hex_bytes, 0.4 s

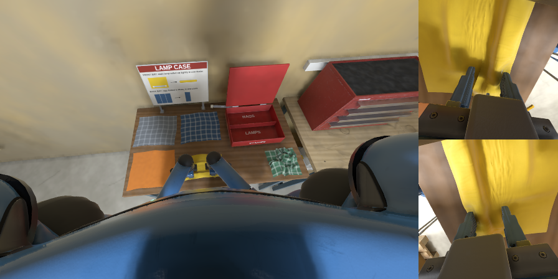R 22 890 234, 0 100 0, -10 0 99, 46. L -116 890 219, 0 100 0, 10 0 -99, 46. Base. Head -6 63. Camera 920, 0 89 46, 100 0 0

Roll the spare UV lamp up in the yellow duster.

7F679579D73B7FB80172E80386B79D8B97ED80077D800800800800800
